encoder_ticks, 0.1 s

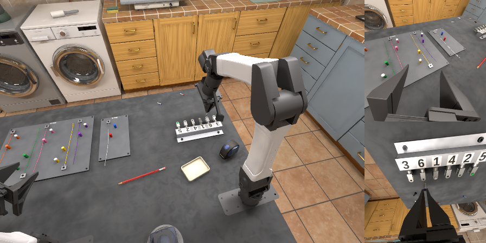R joints 2 10 103 48 89 0, 410 -283 78, 31 3 -95, -5 100 1, 7. L joints -57 -5 141 50 31 78, 304 366 110, 69 -51 -52, -63 -77 -7, 75. Camera -86 -22 642, 63 -19 -76, -29 -96 0
2075,2163,3221,2598,3064,2044,7,1402,1994,3649,2617,2403,2940,75

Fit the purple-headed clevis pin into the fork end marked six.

2075,2176,3221,2598,3072,2044,6,1402,1994,3649,2617,2403,2940,75
